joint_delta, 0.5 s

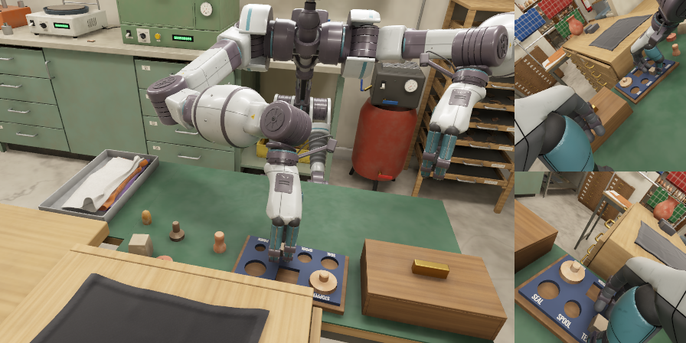R joints 114 22 -72 83 45 -80 56, 930 6 45, 1 -1 -100, 100 1 1, 32, tips 21 32 153, 30 84 154, 6 84 155. L joints 149 65 -102 108 86 -61 26, 771 305 188, 0 1 -100, -94 33 0, 49, tips 21 -23 153, 30 -93 155, 6 -93 155. Torso joints 273. Camera 1501 22 576, -84 -11 -53, -15 99 3

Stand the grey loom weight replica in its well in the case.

R516513519507518482481518t500491500i500509500m500508500 L500499500500500500501501t500500500i500500500m500500500
